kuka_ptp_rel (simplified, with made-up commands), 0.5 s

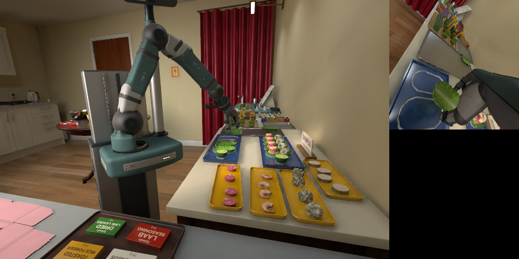R joints -86 17 117 8 -16, 96 531 69, 16 2 -99, -14 99 0, 34, tips 15 13 124, 15 81 126, 6 44 70. Torso joints 519. Base. Camera 813 -189 314, -81 54 -23, 56 83 -4

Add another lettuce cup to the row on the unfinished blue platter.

PTP_REL {A1 -1.64, A2 -2.44, A3 6.47, A4 -7.95, A5 -17.49}
GRIP(19.3)
